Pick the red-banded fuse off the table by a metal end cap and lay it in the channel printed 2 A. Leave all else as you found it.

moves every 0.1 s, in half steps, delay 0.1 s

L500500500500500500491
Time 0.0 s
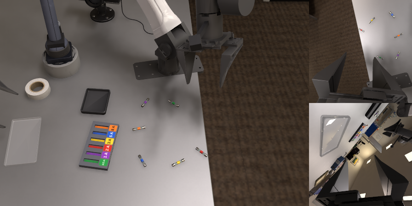C550 R423636362594521474534449579075 L531634375513591461414530542075

L500500494501508496500
L503502486505522489481
L508504469512546476500
L513508452519570466481
L520512436523586456500
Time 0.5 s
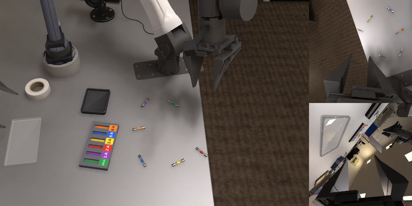C550 R423636362594521474534449579075 L531636372513593465429534562029

L522518429525596452490
L522528429526600450500
L522532432528602449500
L520534436528602449500
L516536440528602449500
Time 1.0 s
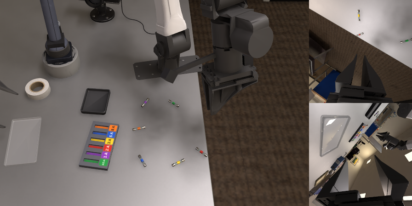C550 R423636362594521474534449579075 L535642358523593470501530595019

L512538447528598451500
L506538456526592456500
L502538463522576463500
L498540467516558469500
L494540472510536479500
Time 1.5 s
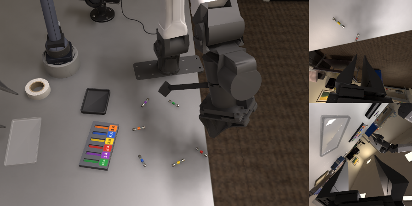C550 R423636362594521474534449579075 L536650350532590470562504578019

L490540482
L487538493504508496500
L490532499
L494522500
L497514500
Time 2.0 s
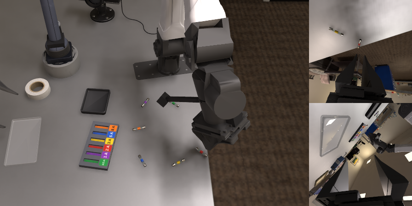C550 R423636362594521474534449579075 L535656347534589468569500573019

hold
hold
hold
L497518497
L496528493504500499500
L496536490507502498500
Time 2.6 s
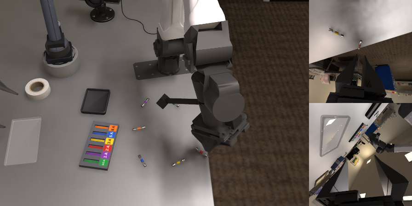C550 R423636362594521474534449579075 L534658346534589469569499573019

L494534492
L496528493504500499500
L497520494503500497500
hold
hold
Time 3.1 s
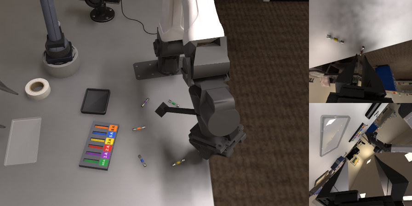C550 R423636362594521474534449579075 L534662345534589471570497572019

L500508500
hold
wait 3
L499508501503500500500
L499510501503500500488
hold
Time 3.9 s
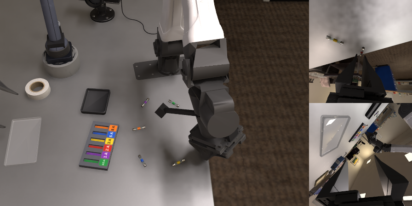C550 R423636362594521474534449579075 L534663345534589471570496572019

hold
L501508504504498499497
hold
hold
L500508503504500499508
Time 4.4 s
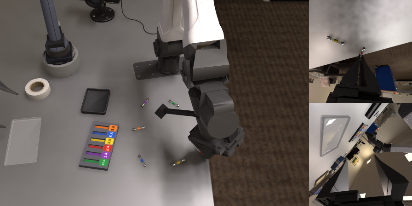C550 R423636362594521474534449579075 L533663345534589471570497572005

hold
hold
L501508504504500499507
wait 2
L496492504
L490476504503504500500
L477458503503526500500
L462442496497554500500
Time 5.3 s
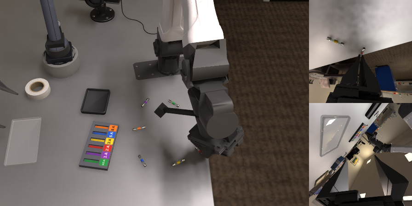C550 R423636362594521474534449579075 L532662346533590473571495571005

L438436492496582501500
L418438493494598503500
L401448496497606503500
L391456500497610503500
L384464502499610504500
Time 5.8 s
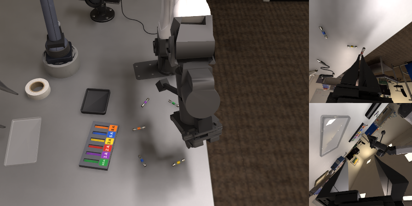C550 R423636362594521474534449579075 L517652346509590458599497516005

L381468505499610504500
L381474507499610504500
L380480509500612503500
L387490510501612501500
L394500512504612501500
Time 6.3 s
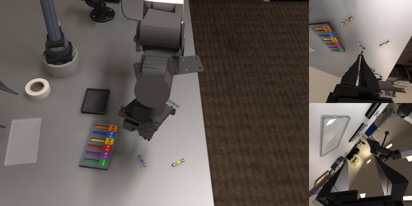C550 R423636362594521474534449579075 L493647347475590465580499440005

L405508514504612501500
L414510514504610501500
L425512514504606501500
L437514514504596501500
L444524512503574500500
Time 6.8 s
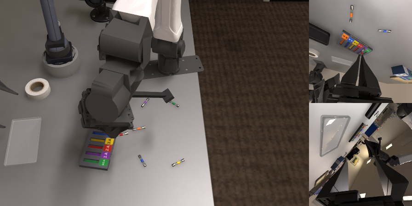C550 R423636362594521474534449579075 L475649350458591496512502401005

L446530512501550501500
L455536509
L465532505501512501500
L476528502
L485526507
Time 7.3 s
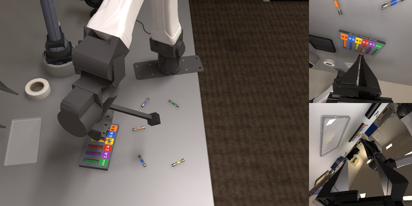C550 R423636362594521474534449579075 L466654351459591508484502401005

L493520510503502500500
hold
hold
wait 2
L490514504501500501500
L486520503499498501500
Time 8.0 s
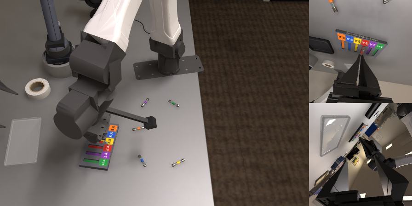C550 R423636362594521474534449579075 L465656351458591508484501401005

L482522505497498503500
L482524505497498503500
L485520504497498503500
L487516504
L492512503
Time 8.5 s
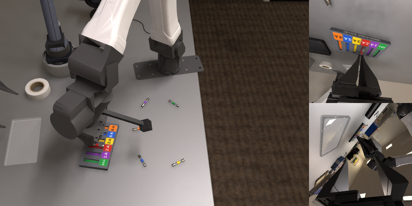C550 R423636362594521474534449579075 L462659351456590505485498401005

hold
L499508504501500501500
hold
hold
hold
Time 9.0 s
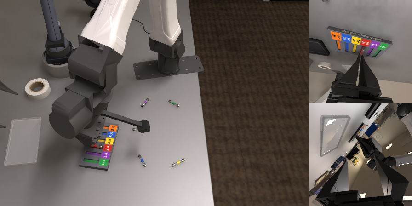C550 R423636362594521474534449579075 L461660351456590505485498401005

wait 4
L499506504501500499510
L499506504501500499505
hold
hold
L500500503
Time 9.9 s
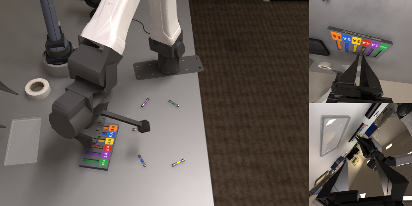C550 R423636362594521474534449579075 L461660351456590505485498401010

L500488503
L501468504500500500506
L504442501
L510416496497500503513
L518400493497500503500
L525404491
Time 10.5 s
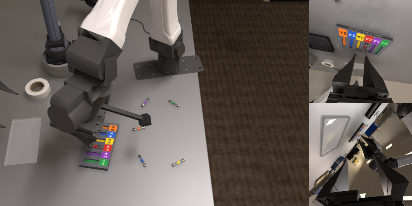C550 R423636362594521474534449579075 L463652352457590506485499401029

L527424493
L521448495
hold
hold
hold
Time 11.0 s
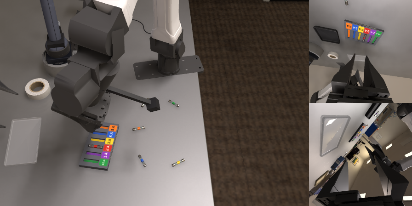C550 R423636362594521474534449579075 L467641352457590506485500401029

hold
hold
hold
hold
hold
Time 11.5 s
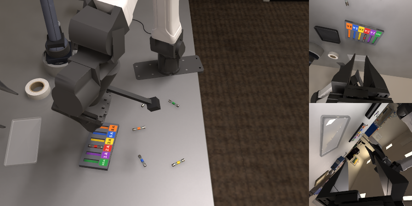C550 R423636362594521474534449579075 L467641352457590506485500401029

hold
hold
hold
hold
hold
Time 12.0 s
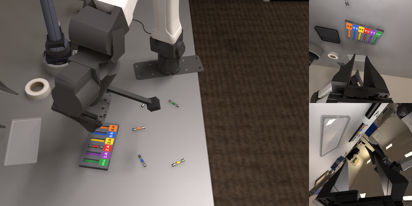C550 R423636362594521474534449579075 L467641352457590506485500401029

done
